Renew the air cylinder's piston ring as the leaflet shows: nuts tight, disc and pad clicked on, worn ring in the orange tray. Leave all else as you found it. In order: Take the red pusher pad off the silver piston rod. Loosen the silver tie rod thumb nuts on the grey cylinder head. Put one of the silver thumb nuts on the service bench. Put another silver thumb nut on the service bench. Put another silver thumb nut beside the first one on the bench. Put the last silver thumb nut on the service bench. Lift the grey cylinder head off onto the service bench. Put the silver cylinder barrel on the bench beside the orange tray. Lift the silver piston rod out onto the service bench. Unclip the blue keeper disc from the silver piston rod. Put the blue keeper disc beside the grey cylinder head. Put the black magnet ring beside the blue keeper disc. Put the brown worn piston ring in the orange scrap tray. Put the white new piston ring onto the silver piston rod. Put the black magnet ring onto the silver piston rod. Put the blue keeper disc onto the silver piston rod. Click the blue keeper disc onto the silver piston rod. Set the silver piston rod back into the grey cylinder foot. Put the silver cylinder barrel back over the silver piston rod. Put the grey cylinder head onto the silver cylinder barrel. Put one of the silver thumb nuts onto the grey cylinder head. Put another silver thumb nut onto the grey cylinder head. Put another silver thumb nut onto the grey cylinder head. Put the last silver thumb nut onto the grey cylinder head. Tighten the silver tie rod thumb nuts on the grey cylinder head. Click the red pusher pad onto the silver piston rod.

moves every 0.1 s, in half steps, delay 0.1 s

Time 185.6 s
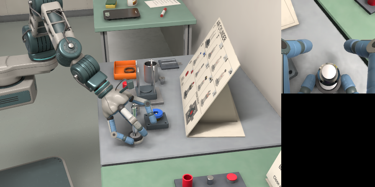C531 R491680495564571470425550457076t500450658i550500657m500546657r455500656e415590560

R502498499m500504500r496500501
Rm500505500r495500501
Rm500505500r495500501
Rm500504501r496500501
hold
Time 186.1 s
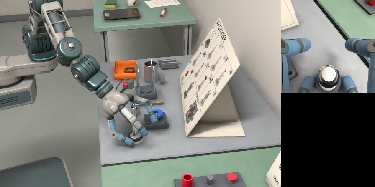C531 R491679495564571470425550457084t500448658i552500657m500551657r449500657e416590560

hold
R500478500
R500452500
R500426500
R499410503i499500500m500499500r501500500
R496400506
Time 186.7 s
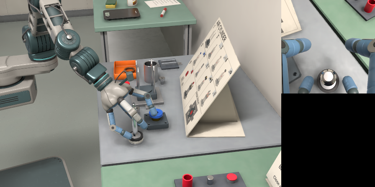C531 R491670495564571470425550457086t500448658i552500657m500553658r448500657e414587563

R489404514t500501500m500498500r502500500
R475432535m500499500r501500500
R460464559
R451494577
R455518582t500501500i499500500m500498500r502500500
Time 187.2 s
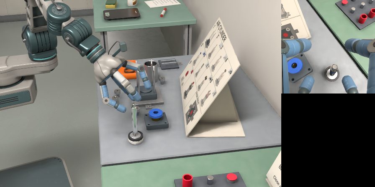C531 R486651503564571470425550457084t500448658i552500657m500551658r449500658e406578576

R481534576m500499500r501500500
R514540562
R552540539
R580538519t500501500i499500500m500498500r502500500
R593536508m500499500r501500500
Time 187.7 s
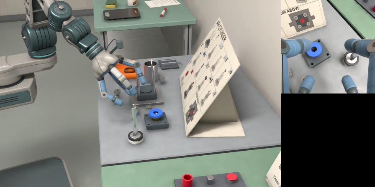C531 R486658520564571470425550457082t500449658i551500657m500551658r450500658e404576587

R587538505
R563536501
R537532498499500498500r499500500
R517518498
hold
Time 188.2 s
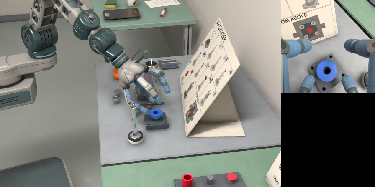C531 R504668521564571470425550457081t500450658i550500657m500550658r450500658e417583580

hold
hold
hold
R504508498
R509516496
R513520496
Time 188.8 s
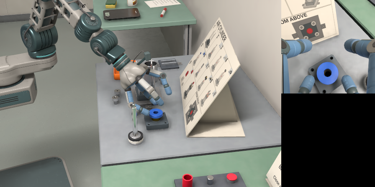C531 R505669521564571470425550457081t500450658i550500657m500550658r450500658e418584579

R512520497
R510520497
R509518496
R505510497
hold
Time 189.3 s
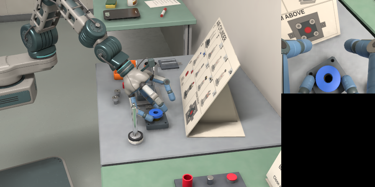C531 R508674520564571470425550457081t500450658i550500657m500550658r450500658e421587577

hold
Rm500499500r501500500
Rt500507498i491500498m500490498r510500498
R500500500t500503500i497500500m500497500r503500500
Rt500509498i487500497m500487497r513500497
Rt500501501i499500501m500500501r501500501
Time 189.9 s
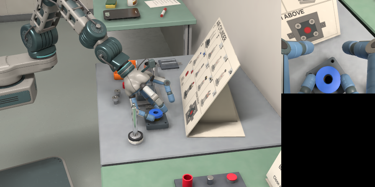C531 R508675519564571470425550457071t500454657i546500657m500545657r455500657e421587576

Rt500504499i493500499m500492499r508500499
R500500500t500507499i488500498m500485497r514500497
Rt500515496i478500493m500474492r525500492
Rt500512496i482500494m500477492r523500492
Rt500506498i491500497m500480493r521500493
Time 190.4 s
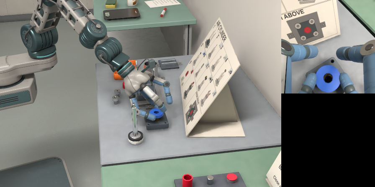C531 R508675519564571470425550457054t500467654i528500653m500540657r459500657e422587576

Rt500491504i515500506m500500501r501500501
hold
hold
Ri507500502r503500500
R500490500t500499500r504500499
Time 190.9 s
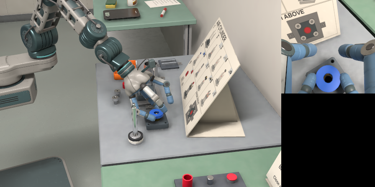C531 R508675519564571470425550457063t500460657i539500657m500543658r457500658e421587576

R500472500m500497499
R497456499m500496499r505500499
R490450498
R477444493m500495499r505500499
R459436489r505500499
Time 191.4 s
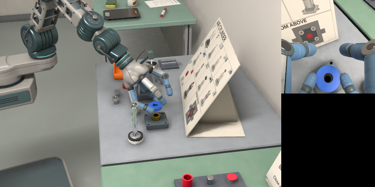C531 R507666519564571470425550457064t500460657i540500658m500543658r458500658e419584579

R446428484m500494498r506500499
R442426481
R447430468m500494498
R454438451m500494498
R467456432m500493498r507500498
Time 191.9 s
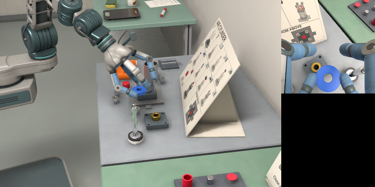C531 R493647514564570470425550457063t500460657i540500658m500542658r458500658e407577583

R487478418
R500498422m500493499
R503510443r507500498
R500510469m500492499r508500498e509516473
hold
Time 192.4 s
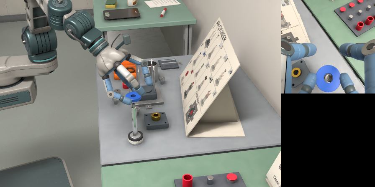C531 R491644496564571470425550457063t500460657i540500658m500542658r458500658e408579571

R500502500
R501500502m500491498
Rr508500498
hold
R500506500r509500498
R500514500m500490498
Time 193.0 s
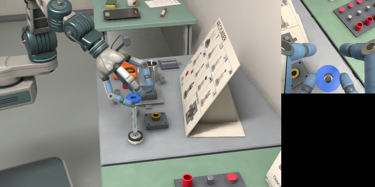C531 R491645496564571470425550457063t500460657i540500658m500542658r458500658e409580570

R500520500
R500522500
R499522498m500490497
R499522498
R500522500m500489497r510500497
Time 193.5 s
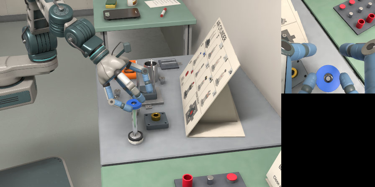C531 R491650495564571470425550457063t500460657i540500658m500541658r458500658e409581569

R500524500
R500538500
R500552500
R501568502r511500497
R501576502m500489497
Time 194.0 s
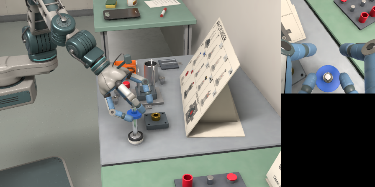C531 R491660495564571470425550457062t500460657i540500658m500541658r458500658e411583567

R500572500
R500556500
R498536501r512500497
R499522503
R501514502
